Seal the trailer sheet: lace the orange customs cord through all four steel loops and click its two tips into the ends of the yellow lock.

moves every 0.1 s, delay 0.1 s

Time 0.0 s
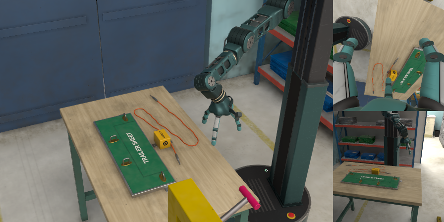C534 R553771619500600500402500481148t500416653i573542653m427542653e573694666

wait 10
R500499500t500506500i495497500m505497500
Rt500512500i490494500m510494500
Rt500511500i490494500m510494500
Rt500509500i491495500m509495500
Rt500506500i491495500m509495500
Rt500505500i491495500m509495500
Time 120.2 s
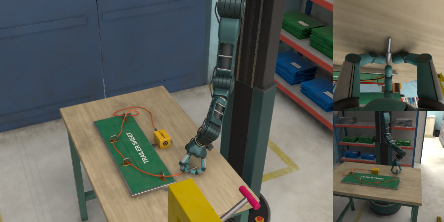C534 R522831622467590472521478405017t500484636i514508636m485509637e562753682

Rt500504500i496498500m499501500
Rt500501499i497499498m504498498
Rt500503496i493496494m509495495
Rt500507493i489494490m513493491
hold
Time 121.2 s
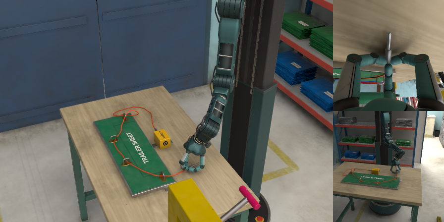C534 R521829625472591468533478408008t500487635i511507636m491505634e563754688

R492498511501481500500
R492499511501481500500
R492498511501481501500
R492498511500481501500
R492498511500481500500
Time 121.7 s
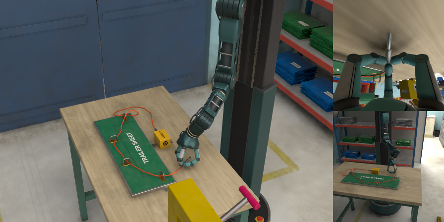C534 R517828630483591462560479423008t500487636i511507636m491505634e566754695

R492498512501481500500
R492498511501481500500
R493498511501481500500
R492498511500482501500
R492498511501482500500
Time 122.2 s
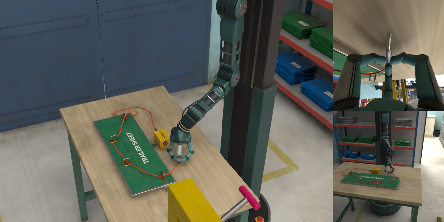C534 R513827635497591459583479448008t500487636i511507636m491505634e569754699

R493498511501482500500
R493498510501482500500
R493499510501482500500
R493498509500483500500
R494498509500484501500
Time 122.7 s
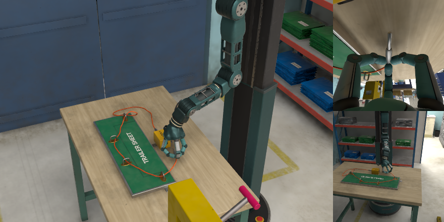C534 R509826641512592462596480480008t500487636i511507636m491505634e570754698

R495498507501488501500
hold
hold
hold
hold
hold
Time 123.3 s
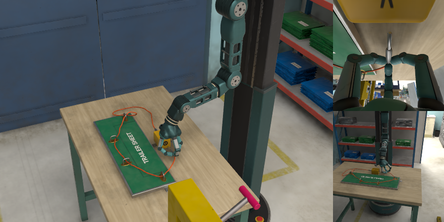C534 R508826643516592464598480493008t500487636i511507636m491505634e570754697

R497500508501498500500
R494500514503496501500
R494500515
R495500513501498501500
R496500511
